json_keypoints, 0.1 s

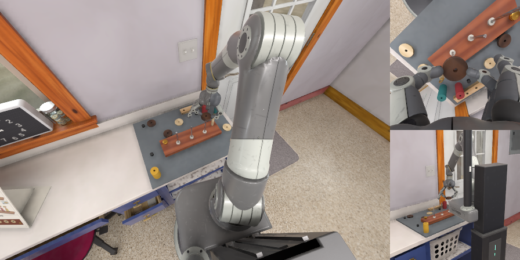R 549 -72 968, -8 12 -99, 49 87 6, 50, tips 0 -38 161, 30 95 176, 0 35 163, -30 95 176. Base. Head -15 56. Camera 9 138 1662, 55 -14 -82, -25 -97 0
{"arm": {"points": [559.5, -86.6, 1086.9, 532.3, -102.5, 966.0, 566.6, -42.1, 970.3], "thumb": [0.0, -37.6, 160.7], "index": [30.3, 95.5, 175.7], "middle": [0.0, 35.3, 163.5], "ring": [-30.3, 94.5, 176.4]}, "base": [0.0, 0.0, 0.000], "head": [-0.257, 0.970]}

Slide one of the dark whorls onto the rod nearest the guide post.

{"arm": {"points": [547.3, -86.3, 1081.5, 524.5, -92.7, 960.7, 551.5, -45.3, 965.5], "thumb": [0.0, -31.8, 158.9], "index": [30.3, 95.1, 175.9], "middle": [0.0, 25.4, 159.6], "ring": [-30.3, 94.4, 176.4]}, "head": [-0.255, 0.970]}
